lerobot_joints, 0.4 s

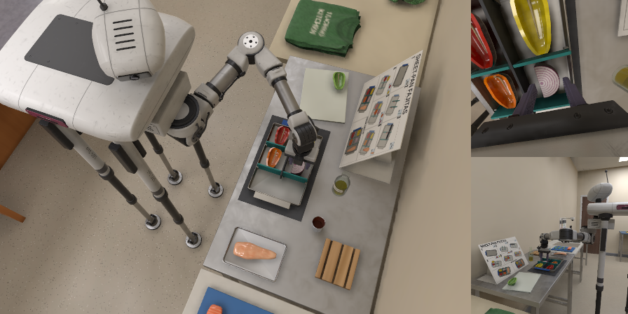R joints -77 101 96 124 83 79 -136, 626 103 50, 0 0 -100, 100 0 0, 52. Torso joints 651. Base. Camera 722 -508 1361, -23 38 -90, 93 37 -8
{"j1.pos": -76.5, "j2.pos": 101.5, "j3.pos": 95.8, "j4.pos": 124.2, "j5.pos": 83.5, "j6.pos": 78.7, "j7.pos": -136.4, "grip.pos": 47, "t1.pos": 651.3, "forward.pos": 0.0, "left.pos": 0.0, "turn_left.pos": 0.0}

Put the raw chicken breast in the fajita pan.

{"j1.pos": -70.2, "j2.pos": 104.0, "j3.pos": 88.9, "j4.pos": 128.0, "j5.pos": 77.8, "j6.pos": 82.3, "j7.pos": -132.9, "grip.pos": 58, "t1.pos": 651.4, "forward.pos": -0.1, "left.pos": 0.2, "turn_left.pos": 0.0}
